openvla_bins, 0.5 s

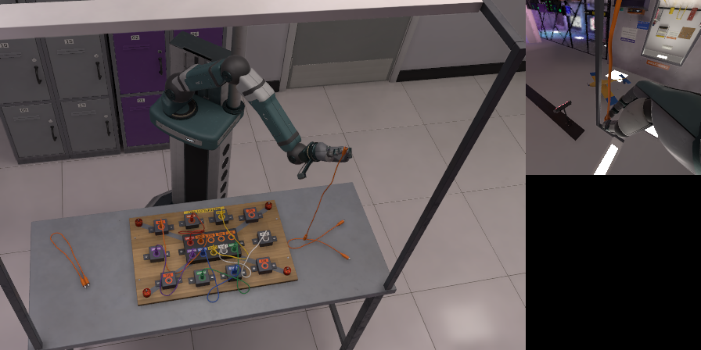R 250 -71 1769, 8 -9 -99, 100 6 8, 0, tips 15 36 124, 16 59 125, 6 44 65. Base. Camera 1846, 10 -63 -77

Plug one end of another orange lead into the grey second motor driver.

130 119 117 128 128 128 0 128 128 128 128 128 128 128 128 128 128 128 128
